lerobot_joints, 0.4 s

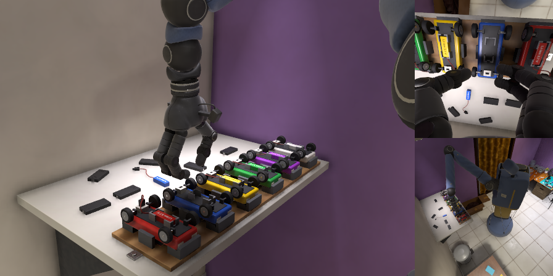R joints 11 126 -32 133 -59 13 72, 365 -641 913, -7 -7 -99, 64 77 -10, 46, tips 0 -36 163, 15 33 162, -15 33 161. Torso joints 587. Base. Camera 356 109 1231, -4 -95 -31, -100 3 3
{"j1.pos": 11.1, "j2.pos": 126.1, "j3.pos": -31.9, "j4.pos": 133.0, "j5.pos": -59.1, "j6.pos": 13.1, "j7.pos": 72.3, "grip.pos": 30, "thumb_x.pos": 0.0, "thumb_y.pos": -36.1, "thumb_z.pos": 162.8, "index_x.pos": 15.2, "index_y.pos": 32.9, "index_z.pos": 161.7, "middle_x.pos": -15.2, "middle_y.pos": 32.7, "middle_z.pos": 161.4, "t1.pos": 587.1, "forward.pos": 0.0, "left.pos": 0.0, "turn_left.pos": 0.0}

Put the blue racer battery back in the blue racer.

{"j1.pos": 9.9, "j2.pos": 124.3, "j3.pos": -34.4, "j4.pos": 119.9, "j5.pos": -57.2, "j6.pos": 17.6, "j7.pos": 61.7, "grip.pos": 22, "thumb_x.pos": 0.0, "thumb_y.pos": -28.6, "thumb_z.pos": 158.8, "index_x.pos": 15.2, "index_y.pos": 26.1, "index_z.pos": 160.7, "middle_x.pos": -15.2, "middle_y.pos": 25.8, "middle_z.pos": 160.4, "t1.pos": 587.1, "forward.pos": 0.0, "left.pos": 0.0, "turn_left.pos": 0.0}
